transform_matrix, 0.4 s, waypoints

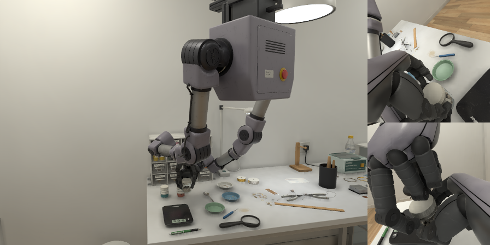R 350 46 865, -61 56 -56, 64 77 7, 38, tips 14 19 124, 23 71 125, 5 74 126, -12 43 56, -28 40 51. L 349 45 902, 0 0 -100, 71 71 0, 49, tips 17 -18 124, 24 -81 126, 5 -82 125, -12 -42 60, -27 -39 55. Base. Camera -511 743 1332, 77 -62 -13, -63 -78 -3
right matrix: -0.466 0.639 -0.612 0.350 0.315 0.766 0.560 0.046 0.827 0.069 -0.558 0.865; gripper: 0.038; thumb: 0.014 0.019 0.124; index: 0.023 0.071 0.125; middle: 0.005 0.074 0.126; ring: -0.012 0.043 0.056; little: -0.028 0.040 0.051
left matrix: -0.708 0.707 -0.002 0.349 0.707 0.708 -0.003 0.045 0.000 -0.003 -1.000 0.902; gripper: 0.049; thumb: 0.017 -0.018 0.124; index: 0.024 -0.081 0.126; middle: 0.005 -0.082 0.125; ring: -0.012 -0.042 0.060; little: -0.027 -0.039 0.055
base: 0.000 0.000 0.000

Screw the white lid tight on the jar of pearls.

right matrix: -0.427 0.728 -0.537 0.349 0.365 0.682 0.634 0.046 0.827 0.074 -0.557 0.865; gripper: 0.023; thumb: 0.018 0.055 0.112; index: 0.021 0.052 0.120; middle: 0.005 0.054 0.119
left matrix: -0.830 0.558 0.000 0.351 0.558 0.830 0.005 0.046 0.003 0.004 -1.000 0.909; gripper: 0.059; thumb: 0.012 -0.007 0.125; index: 0.024 -0.080 0.126; middle: 0.005 -0.080 0.126; ring: -0.011 -0.040 0.066; little: -0.027 -0.038 0.059
